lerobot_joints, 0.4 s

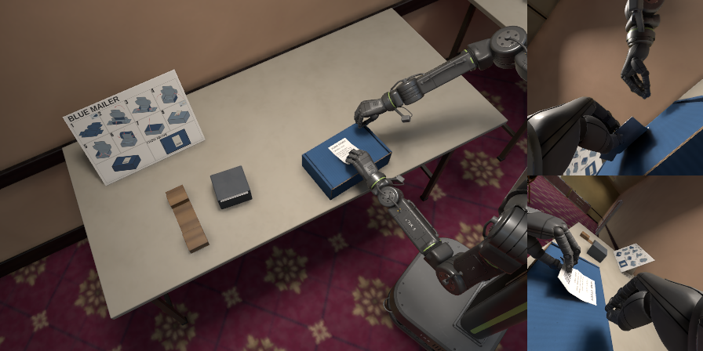R joints 83 30 -115 82 46 -12 47, 615 -39 905, 20 20 -96, 68 67 28, 0, tips 12 36 103, 19 42 105, 3 41 105, -10 43 102, -23 44 92. L joints 0 4 -18 94 -51 -2 55, 564 64 879, 77 -23 -59, -57 17 -81, 0, tips 13 -36 104, 17 -45 105, 3 -45 104, -11 -40 102, -23 -42 91. Torso joints 772. Base. Camera 201 771 2112, 39 -32 -87, -74 -67 -9
{"right_j1.pos": 83.5, "right_j2.pos": 29.5, "right_j3.pos": -114.7, "right_j4.pos": 82.0, "right_j5.pos": 46.3, "right_j6.pos": -11.7, "right_j7.pos": 46.8, "right_grip.pos": 0, "right_thumb_x.pos": 11.8, "right_thumb_y.pos": 35.8, "right_thumb_z.pos": 103.1, "right_index_x.pos": 18.5, "right_index_y.pos": 42.3, "right_index_z.pos": 105.3, "right_middle_x.pos": 2.9, "right_middle_y.pos": 41.1, "right_middle_z.pos": 105.2, "right_ring_x.pos": -10.0, "right_ring_y.pos": 42.6, "right_ring_z.pos": 102.0, "right_little_x.pos": -23.3, "right_little_y.pos": 44.1, "right_little_z.pos": 91.5, "left_j1.pos": -0.2, "left_j2.pos": 4.1, "left_j3.pos": -18.1, "left_j4.pos": 93.5, "left_j5.pos": -51.4, "left_j6.pos": -2.2, "left_j7.pos": 55.0, "left_grip.pos": 0, "left_thumb_x.pos": 12.7, "left_thumb_y.pos": -35.6, "left_thumb_z.pos": 103.9, "left_index_x.pos": 17.2, "left_index_y.pos": -45.0, "left_index_z.pos": 105.0, "left_middle_x.pos": 3.1, "left_middle_y.pos": -45.4, "left_middle_z.pos": 104.2, "left_ring_x.pos": -10.5, "left_ring_y.pos": -40.1, "left_ring_z.pos": 102.1, "left_little_x.pos": -23.4, "left_little_y.pos": -42.1, "left_little_z.pos": 91.3, "t1.pos": 772.4, "forward.pos": 0.0, "left.pos": 0.0, "turn_left.pos": 0.0}

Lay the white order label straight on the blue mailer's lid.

{"right_j1.pos": 83.5, "right_j2.pos": 29.5, "right_j3.pos": -114.7, "right_j4.pos": 81.9, "right_j5.pos": 46.3, "right_j6.pos": -11.7, "right_j7.pos": 46.8, "right_grip.pos": 0, "right_thumb_x.pos": 12.5, "right_thumb_y.pos": 37.2, "right_thumb_z.pos": 102.6, "right_index_x.pos": 17.6, "right_index_y.pos": 40.6, "right_index_z.pos": 104.9, "right_middle_x.pos": 3.0, "right_middle_y.pos": 40.8, "right_middle_z.pos": 105.1, "right_ring_x.pos": -10.0, "right_ring_y.pos": 42.6, "right_ring_z.pos": 102.0, "right_little_x.pos": -23.2, "right_little_y.pos": 44.7, "right_little_z.pos": 91.5, "left_j1.pos": 1.0, "left_j2.pos": 8.4, "left_j3.pos": -22.7, "left_j4.pos": 93.6, "left_j5.pos": -48.1, "left_j6.pos": -7.8, "left_j7.pos": 56.2, "left_grip.pos": 0, "left_thumb_x.pos": 13.2, "left_thumb_y.pos": -40.5, "left_thumb_z.pos": 102.1, "left_index_x.pos": 17.3, "left_index_y.pos": -41.1, "left_index_z.pos": 103.6, "left_middle_x.pos": 3.5, "left_middle_y.pos": -43.0, "left_middle_z.pos": 103.5, "left_ring_x.pos": -10.3, "left_ring_y.pos": -40.4, "left_ring_z.pos": 102.1, "left_little_x.pos": -23.3, "left_little_y.pos": -42.9, "left_little_z.pos": 91.4, "t1.pos": 772.4, "forward.pos": 0.0, "left.pos": 0.0, "turn_left.pos": 0.0}
